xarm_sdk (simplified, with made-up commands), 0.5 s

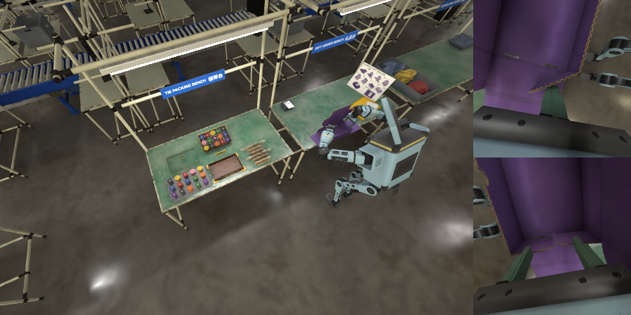R 529 -122 887, 0 7 -100, 100 2 0, 74. L 488 166 854, 0 -28 -96, -100 0 0, 0. Base. Camera -235 1539 2548, 48 -20 -85, -43 -90 -4
right.set_servo_cartesian([529.2, -122.0, 887.3, 179.8, -3.9, 91.1])
right.set_gripper_position(575)
left.set_servo_cartesian([488.2, 166.4, 853.6, 179.9, -16.2, -90.2])
left.set_gripper_position(0)
base.move(0.0, 0.0, 0.0)

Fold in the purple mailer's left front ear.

right.set_servo_cartesian([527.6, -121.8, 875.6, 180.2, -3.7, 91.2])
right.set_gripper_position(581)
left.set_servo_cartesian([472.7, 80.4, 853.4, 180.2, -17.9, -90.4])
base.move(0.1, 0.0, 0.0)
